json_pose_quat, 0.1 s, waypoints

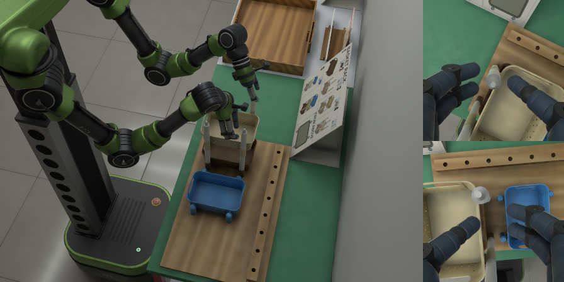R 567 13 1164, 33 -4 -94, 1 -100 5, 28, tips 0 -23 145, 12 22 147, -12 22 147. L 600 182 1174, 29 16 -94, 36 -93 -5, 29, tips 0 24 146, 12 -22 146, -12 -23 146. Base. Camera 762 -953 2483, -16 56 -81, 97 26 -1
{"right": {"position": [0.567, 0.013, 1.164], "rotation": [0.023, 0.985, 0.008, 0.168], "gripper": 0.028, "thumb": [0.000, -0.023, 0.145], "index": [0.012, 0.022, 0.147], "middle": [-0.012, 0.022, 0.147]}, "left": {"position": [0.600, 0.182, 1.174], "rotation": [0.055, -0.970, -0.174, -0.161], "gripper": 0.029, "thumb": [0.000, 0.024, 0.146], "index": [0.012, -0.022, 0.146], "middle": [-0.012, -0.023, 0.146]}, "base": [0.000, 0.000, 0.000]}

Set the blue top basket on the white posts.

{"right": {"position": [0.536, -0.026, 1.124], "rotation": [0.026, 0.987, 0.008, 0.159], "gripper": 0.029, "thumb": [0.000, -0.022, 0.145], "index": [0.012, 0.024, 0.147]}, "left": {"position": [0.602, 0.214, 1.194], "rotation": [0.056, -0.971, -0.170, -0.161], "thumb": [0.000, 0.022, 0.145], "index": [0.012, -0.023, 0.146], "middle": [-0.012, -0.022, 0.146]}}
